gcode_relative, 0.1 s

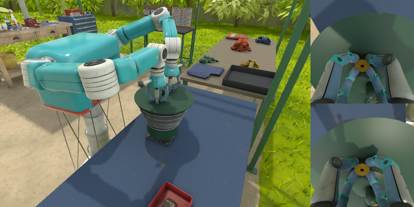R 429 -55 265, 3 0 -100, -27 96 -1, 22, tips 0 -18 122, 17 0 122, 0 17 122, -18 0 122. L 456 69 266, 0 1 -100, 96 28 0, 21, tips 0 18 122, 17 0 123, 0 -17 122, -17 0 122. Base. Camera 629 -704 679, -26 80 -54, 95 31 1

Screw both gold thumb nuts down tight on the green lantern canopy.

T1 G91 G1 X0.0 Y0.0 Z0.0 A-0.3 B0.1 C-11.1 S6.4
T2 G91 G1 X-0.1 Y0.4 Z-0.4 A0.3 B0.1 C-11.2 S6.1
